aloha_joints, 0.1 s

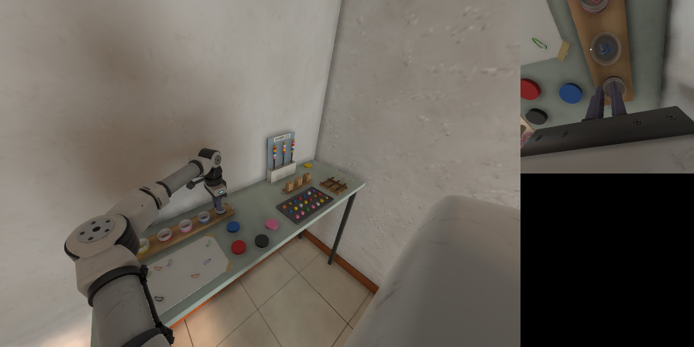R joints -12 98 90 74 83 92 28, 792 -266 60, 0 0 -100, 100 -1 0, 13. Torso joints 537. Base. Camera 240 -57 551, 67 -54 -51, -62 -78 0
[-0.207, 1.708, 1.570, 1.300, 1.441, 1.606, 0.480, 0.12, 0.537, 0.000, 0.000, 0.000]

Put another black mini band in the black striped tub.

[-0.349, 1.700, 1.535, 1.495, 1.446, 1.613, 0.531, 0.17, 0.538, 0.000, 0.000, 0.000]
